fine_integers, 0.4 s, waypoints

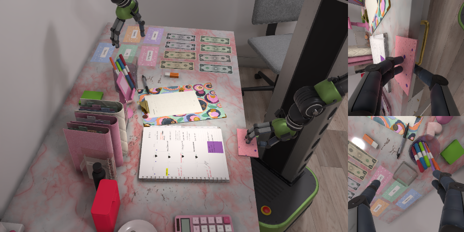R 408 -541 185, 1 1 -100, 100 2 1, 112, tips 0 -65 146, 12 63 147, -12 63 147. L 298 30 6, 56 -56 -61, -43 44 -79, 9, tips 0 13 144, 12 -13 146, -12 -13 146. Camera 975 368 773, -49 -54 -69, -76 65 4
40776,-54142,18501,21981,22442,146,11155,0,-6516,14601,1151,6349,14716,-1152,6349,14716,29829,2990,627,-9671,23646,-11535,918,0,1306,14400,1151,-1327,14621,-1152,-1316,14620

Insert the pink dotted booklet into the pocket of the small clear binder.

44241,-48624,19965,18720,25074,1409,9634,0,-5438,14639,1152,5431,14754,-1152,5431,14754,29841,3012,2408,-9679,23663,-11512,0,0,570,14154,1151,-553,14415,-1151,-538,14413
